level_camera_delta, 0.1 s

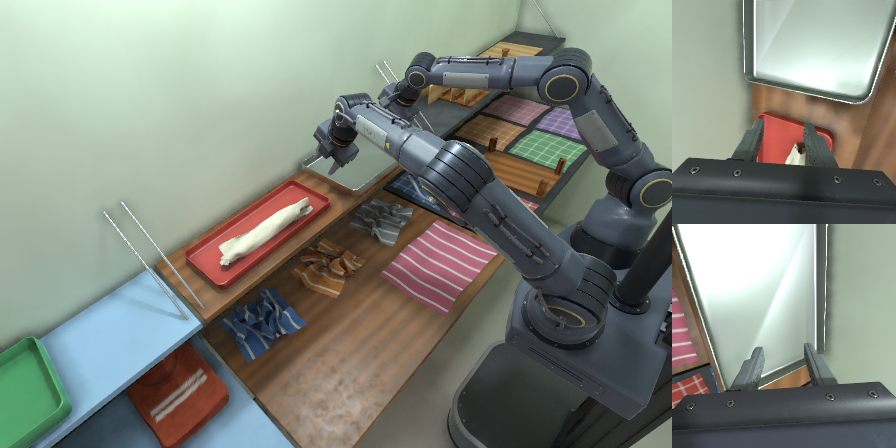R 90 570 1023, -39 84 38, -60 -54 59, 48. L -85 570 848, -39 84 38, 60 55 -58, 48. Base. Camera 1013, -7 69 73, 100 10 0

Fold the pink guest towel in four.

R509500497499500499500 L508501495499500499500 B500500500
